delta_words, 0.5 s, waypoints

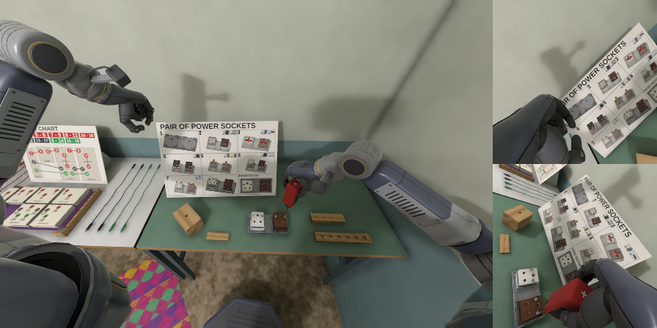R 158 452 336, 0 100 0, -69 0 73, 36, tips 16 20 124, 24 71 125, 6 71 125, -10 43 56, -22 42 51. L -293 260 413, 0 100 0, -17 0 -99, 4, tips 17 -33 107, 18 -61 108, 6 -43 74, -10 -40 66, -21 -39 60. Base. Camera 693, 0 70 71, 100 0 0

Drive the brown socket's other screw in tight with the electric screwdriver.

R down 1 tipaway 0 close 14t502533490i498483495m501484494r500500501l500500500 L away 1 tipaway 0 open 1t501500500i500500500m500499500r500500500l500500499 B500499500
